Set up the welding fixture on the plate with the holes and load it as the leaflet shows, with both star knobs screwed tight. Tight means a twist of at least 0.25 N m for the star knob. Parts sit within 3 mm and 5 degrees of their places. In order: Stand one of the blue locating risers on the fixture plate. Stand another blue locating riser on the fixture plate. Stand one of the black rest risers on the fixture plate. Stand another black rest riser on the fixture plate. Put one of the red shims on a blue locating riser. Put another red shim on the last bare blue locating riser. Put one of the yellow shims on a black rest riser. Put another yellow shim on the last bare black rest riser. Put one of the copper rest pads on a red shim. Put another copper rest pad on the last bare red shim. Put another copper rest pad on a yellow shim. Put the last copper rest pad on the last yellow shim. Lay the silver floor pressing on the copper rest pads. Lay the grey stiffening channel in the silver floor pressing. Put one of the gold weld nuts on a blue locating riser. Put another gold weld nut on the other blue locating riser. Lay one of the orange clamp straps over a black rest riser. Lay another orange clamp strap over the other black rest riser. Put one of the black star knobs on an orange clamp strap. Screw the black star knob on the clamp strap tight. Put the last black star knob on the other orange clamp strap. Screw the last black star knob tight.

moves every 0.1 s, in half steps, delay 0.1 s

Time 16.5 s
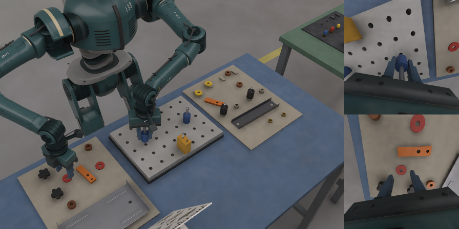C546 R411768437500600500585500447045e345693469 L480761473500600500401500486029e523694533

hold
hold
L504504496
L506512494
L504520496
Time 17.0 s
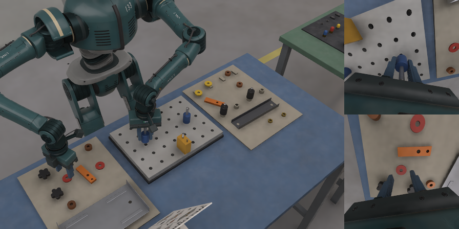C546 R411768437500600500585500447045e345693469 L481762473500600500401500486029e523694533

L502522500
L500520500
L500516500
L500508500
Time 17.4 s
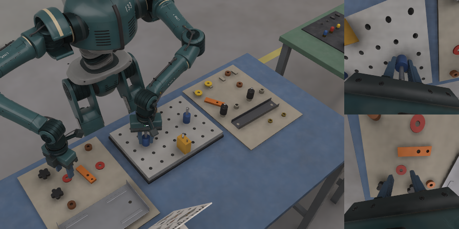C546 R411768437500600500585500447045e345693469 L481767472500600500401500486029e522697533

hold
hold
L500500500500500500515
hold
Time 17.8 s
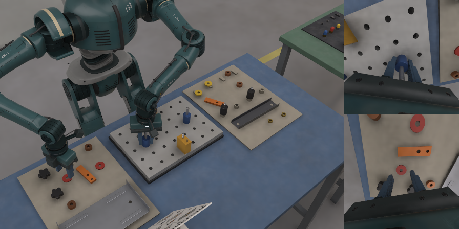C546 R411768437500600500585500447045e345693469 L481768472500600500401500486029e522698533

hold
hold
L500498500
L500482500
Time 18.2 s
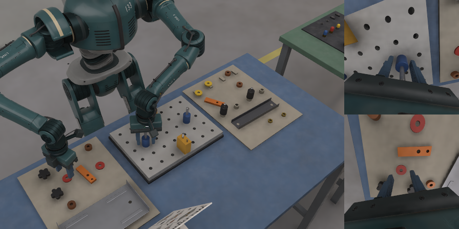C546 R411768437500600500585500447045e345693469 L481768472500600500401500486044e522698533

L502460500
L504430502e512458504
Re500500498 L512410506e516446506
L534414518
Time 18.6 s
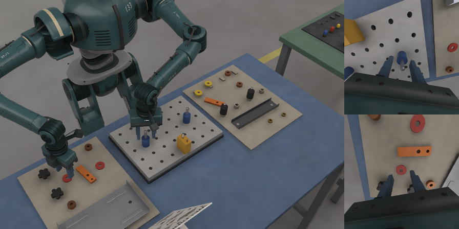C546 R411768437500600500585500447045e345694469 L482757473500600500401500486044e523694533

L560434535
L584462547
L593484553500500498500
L595498553e567490567
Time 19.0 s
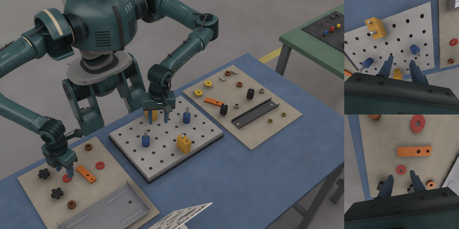C546 R411768437500600500585500447045e345693469 L495745481500600500401500486044e534686541

L595500553502500500504e563490573
L597500555502500500500
L597500557
L597502555
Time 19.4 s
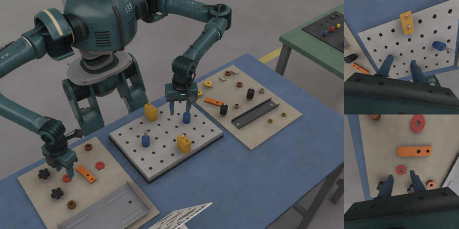C546 R411768437500600500585500447045e345694469 L512745491500600500401500486048e547684556

L595502555
L595504555e533498574
L595508555500500498500e529496578
L595516553500500498503
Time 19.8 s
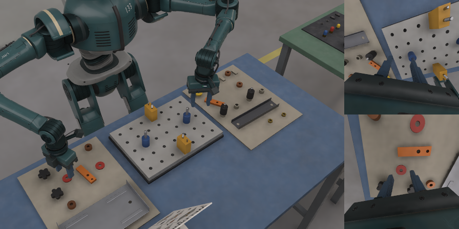C546 R411768437500600500585500447045e345693469 L534746504500600500401500486048e556685572

L593524553
L589530551500500500494
L582532547
L556532535
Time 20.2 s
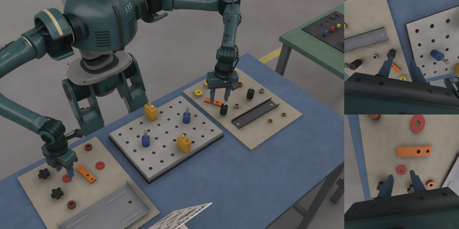C546 R411768437500600500585500447045e345693469 L551750514500600500401500486045e560687587

L532528518
L512516506502500498500
L504506502
L500500500
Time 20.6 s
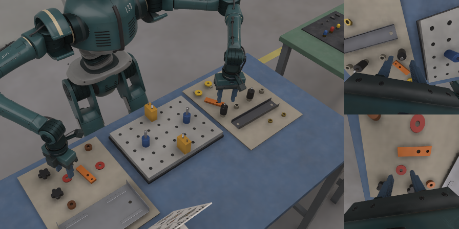C546 R411768437500600500585500447045e345693469 L559756518500600500401500486045e561690592

hold
L500502500
L500514500
L498530500
L498552500e500512494
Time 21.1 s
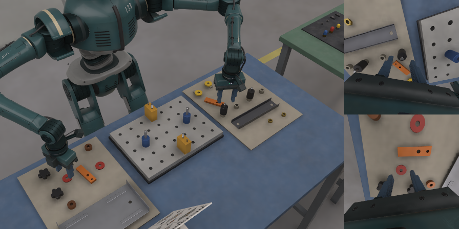C546 R411768437500600500585500447045e345693469 L559757519501600500401501486045e561690592

L500564500
L500554500
L500536500500500500460
L500520500498500500460
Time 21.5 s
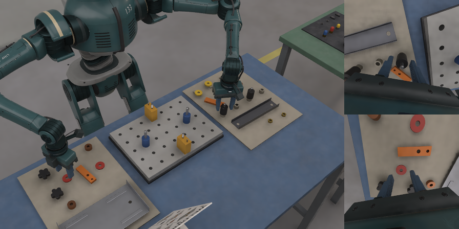C546 R411768437500600500585500447045e345695469 L559768519501600501401501486045e561694590

L500510500500500500460
L500502500500500500463
hold
hold
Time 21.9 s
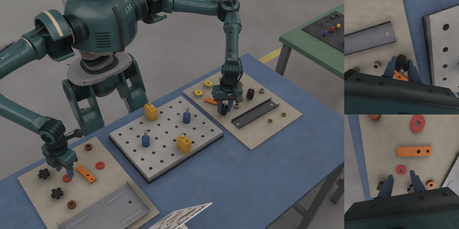C546 R411768437500600500585500447045e345694469 L559770519501600500401501486030e561695590

L500496500
L500480500
L496458494
L472438476
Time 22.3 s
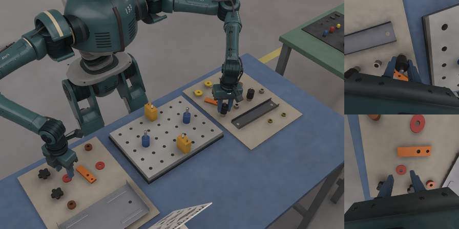C546 R411768437500600500585500447045e345695469 L559768519501600500401501486029e561695590

L442432455
L423444441e489474440
Re502500500 L413460433e485480424
L409470429500500502500e477486422
